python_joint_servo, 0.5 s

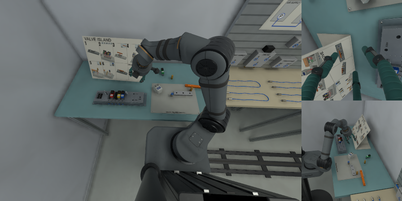R joints 44 -101 23 92 -28 45 -71, 489 283 130, 39 28 -88, -71 -52 -48, 74. Torso joints 683. Base. Camera 5 171 646, 49 2 -87, 4 -100 0
arm.servo_j([0.762, -1.756, 0.399, 1.614, -0.482, 0.792, -1.233])
arm.gripper.move(0.074)
torso.move(0.683)
base.move(0.000, 0.000, 0.000)

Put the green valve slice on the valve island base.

arm.servo_j([0.785, -1.374, 0.437, 1.543, -0.182, 0.899, -1.932])
